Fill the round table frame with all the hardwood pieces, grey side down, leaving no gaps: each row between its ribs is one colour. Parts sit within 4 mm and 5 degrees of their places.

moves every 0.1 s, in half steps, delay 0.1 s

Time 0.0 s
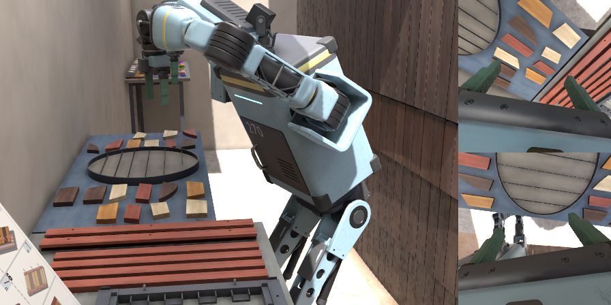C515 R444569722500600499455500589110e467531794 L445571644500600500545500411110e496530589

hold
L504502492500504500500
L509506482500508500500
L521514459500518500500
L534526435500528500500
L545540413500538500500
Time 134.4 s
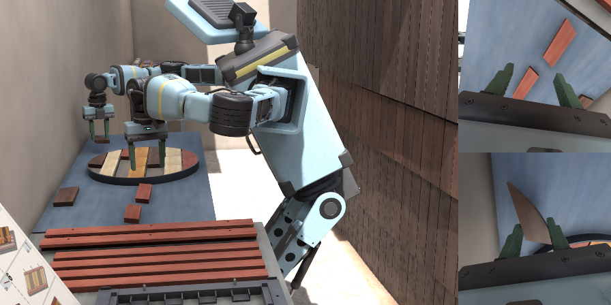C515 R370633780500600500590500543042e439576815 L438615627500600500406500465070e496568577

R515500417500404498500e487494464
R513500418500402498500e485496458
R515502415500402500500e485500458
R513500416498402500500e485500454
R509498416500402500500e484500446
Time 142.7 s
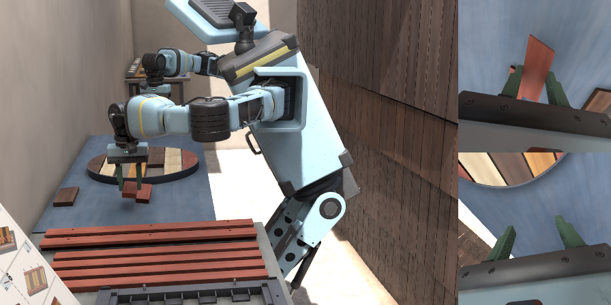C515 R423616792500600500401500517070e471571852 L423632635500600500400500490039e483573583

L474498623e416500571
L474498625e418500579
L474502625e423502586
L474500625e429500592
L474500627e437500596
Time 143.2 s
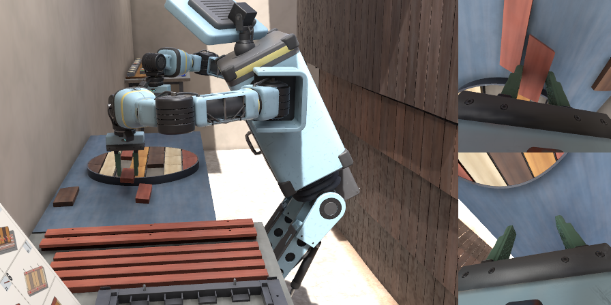C515 R423616792500600500401500517070e471570852 L415632668500600500400500490039e461573603

L474500625e443502604
L472498625e451502610
L472500625e460504613
L474502623e468504619
L474504621e478506621
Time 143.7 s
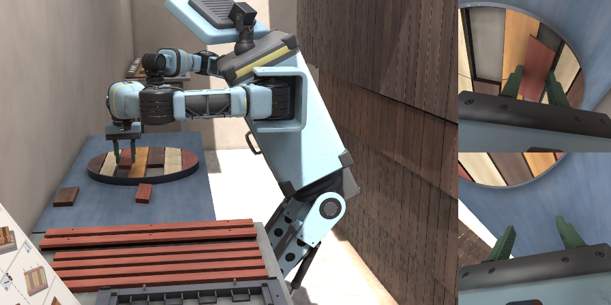C515 R423616792500600500401500517070e471570852 L408632702501600500400501490039e446573632

L475506611e488506616
L479512595e497510602
L484510567e502508572
L489506540
L495502516
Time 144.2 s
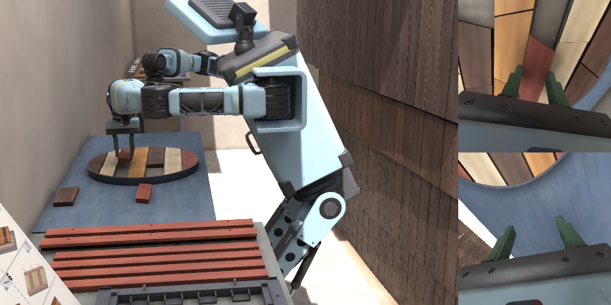C515 R423616792500600500401500517070e471570852 L402634727500600500400500490039e443575661

hold
hold
L500508498
L500514500502500502500
L500518500
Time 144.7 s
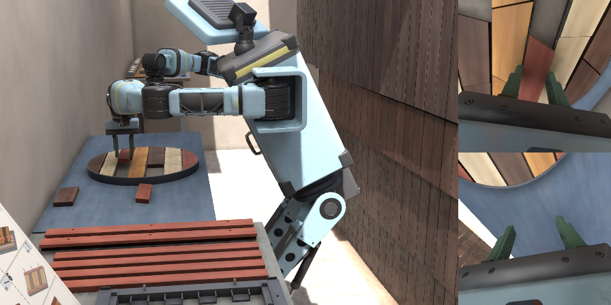C515 R424616792500600500401500517070e471570852 L402635728500600500400500490039e443576663

L500516500
L498512504
L498506506
L500504504
L500504500
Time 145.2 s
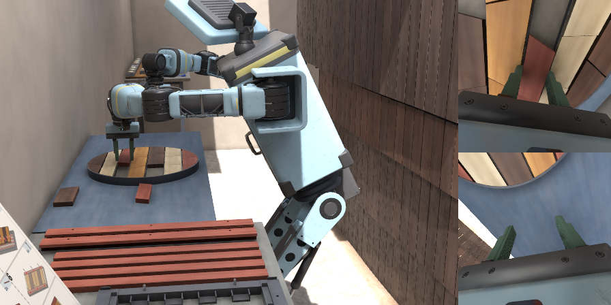C515 R423616792500600500401500517070e471570852 L401638729499600501401499490039e443578663

hold
hold
L500504500500500500510
L500504500500500500507
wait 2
L500500500
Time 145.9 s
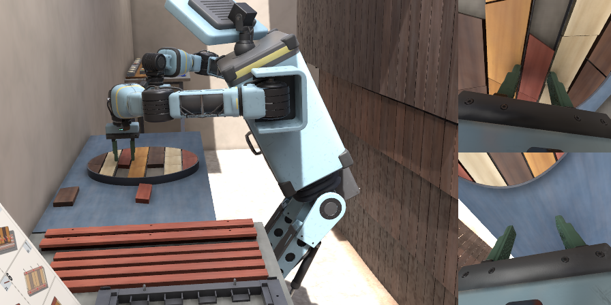C515 R424616792500600500401500517070e471570852 L401638729500600501400500490046e443578664

L500496500
L500486498
L498476496500496502500
L496474486500484500540
L491482472500466500500
L483488455500444500500e497488466
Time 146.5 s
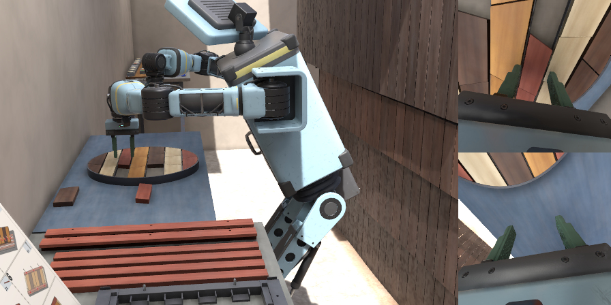C515 R424616792500600500401500517070e471570852 L401634728499600501401499485050e443576662

L476494437500424498500e499490454
L472498425502410498500e500492444
L471502419500404498500
L471500419500400498500
L471500419500400498500
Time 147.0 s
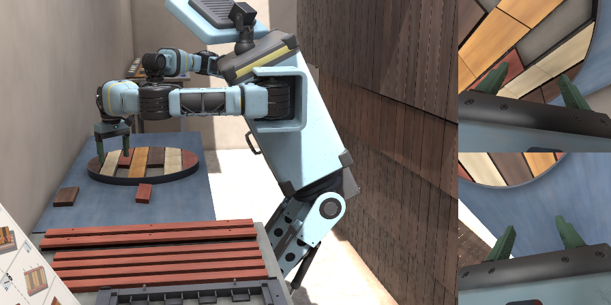C515 R423616792500600500401500517070e471570852 L396633713499600501428500430086e443574650

L471500419500400498500e506496450
L471500419500400500500e507494454
L471500419500402500500e509498456
L473498419500400500500e509498460
L476502421500402498500e509500464
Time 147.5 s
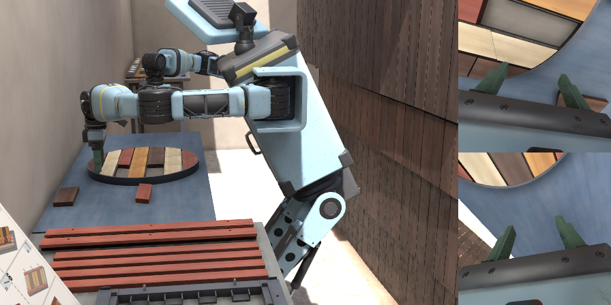C515 R423616792500600500401500517070e471570852 L388632688499600501523501403086e445574636

L474500421500402498500e511500466
L473504419500400500500e509502468
L473506419500400500500e509502472
L476518425500408500500e505508480
L476528431498416500500
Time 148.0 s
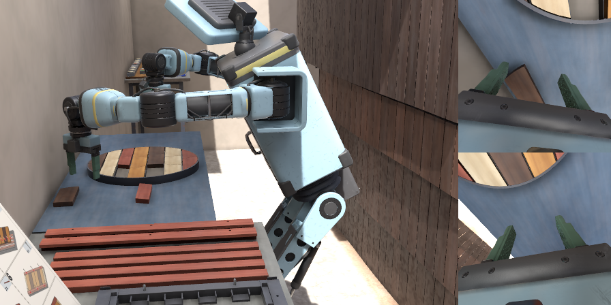C515 R424616792500600500401500517070e471570852 L381633667500600501592501460086e447574627

L478528447498434500500
L481520465500456500500
L487512482500476500500
L494506494
L498500500
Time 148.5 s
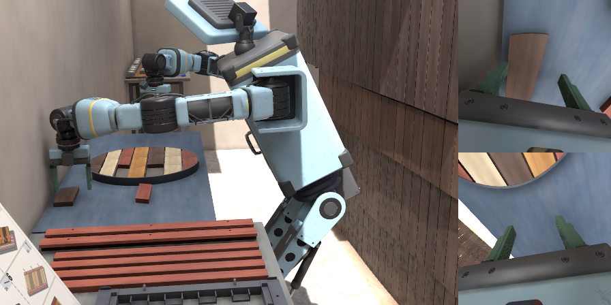C515 R423616792500600500401500517070e471570852 L376639654500600501599500512086e447578627

hold
hold
L496504490
L491508480
L494514484
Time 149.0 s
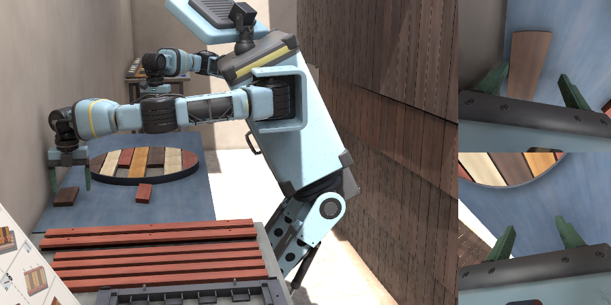C515 R424616792500600500401500517070e471570852 L375640652500600500599500513086e447578627

L498514496500500502500
L500512502
L500508500
hold
hold
